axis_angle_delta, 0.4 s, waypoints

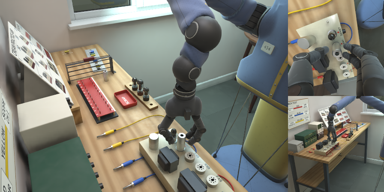R 723 124 103, -2 2 -100, -95 32 3, 42, tips 0 -33 176, 15 32 178, -15 31 178. Base. Camera 1053 538 632, -35 -75 -57, -90 43 -1

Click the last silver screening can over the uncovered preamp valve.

position: 0.5 -1.3 3.0; gripper: 4.1; thumb: 0.0 0.0 0.1; index: 0.0 0.0 0.1; middle: 0.0 0.0 0.1
base: 0.0 0.0 0.0
